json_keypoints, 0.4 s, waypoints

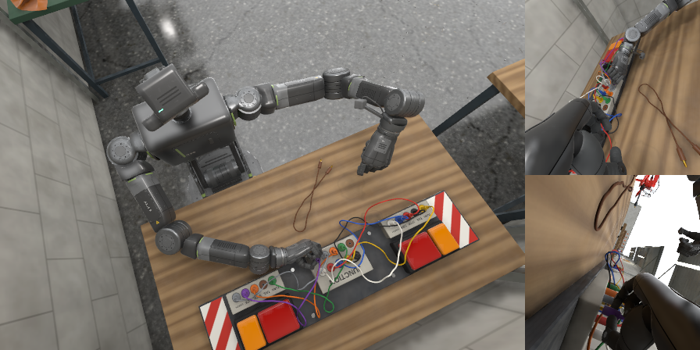R 646 232 893, 79 52 -31, -54 84 5, 1, tips 18 35 105, 19 57 107, 6 45 62, -10 43 56, -22 42 51. L 419 473 1042, 0 0 -100, -70 71 0, 15, tips 17 -25 106, 17 -68 108, 6 -43 75, -10 -40 66, -21 -39 60. Base. Camera 552 89 1781, -30 10 -95, 41 91 -4
{"right": {"points": [551.2, 169.2, 930.8, 651.8, 223.3, 892.6, 640.6, 240.8, 893.6], "thumb": [17.8, 35.1, 105.2], "index": [18.6, 57.0, 107.0], "middle": [6.5, 45.0, 62.0], "ring": [-10.2, 43.4, 55.7], "little": [-21.8, 42.0, 50.6]}, "left": {"points": [419.1, 473.0, 1161.8, 406.3, 485.3, 1041.8, 431.1, 460.0, 1041.8], "thumb": [17.2, -25.5, 106.4], "index": [17.4, -68.4, 107.7], "middle": [6.3, -43.5, 74.6], "ring": [-10.0, -40.1, 66.1], "little": [-21.5, -38.9, 60.0]}, "base": [0.0, 0.0, 0.000]}

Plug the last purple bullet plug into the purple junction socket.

{"right": {"points": [553.2, 167.1, 917.6, 650.6, 224.9, 876.6, 639.9, 241.5, 879.6], "thumb": [22.6, 62.2, 87.2], "index": [24.6, 30.9, 86.9], "middle": [6.5, 45.7, 61.3], "ring": [-10.7, 43.5, 55.1], "little": [-21.8, 42.6, 50.1]}, "left": {"points": [418.6, 473.0, 1162.0, 405.8, 485.5, 1042.0, 430.7, 460.1, 1042.0], "thumb": [17.2, -26.3, 106.0], "index": [17.1, -68.5, 107.8], "middle": [6.2, -43.7, 74.3], "ring": [-10.1, -40.1, 66.5], "little": [-21.0, -38.3, 59.6]}, "base": [0.0, 0.1, 0.000]}
